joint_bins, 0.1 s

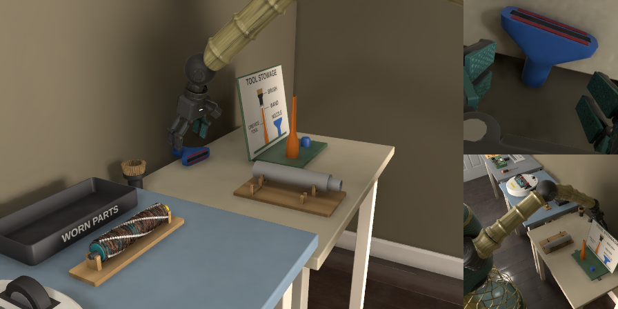R joints 116 2 3 68 154 33 -145, 1006 -263 832, 31 -19 -93, 29 95 -10, 98. Torso joints 596. Camera 421 852 1230, 35 -87 -34, -93 -37 -1

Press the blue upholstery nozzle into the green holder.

124 130 132 124 122 129 130 223 128
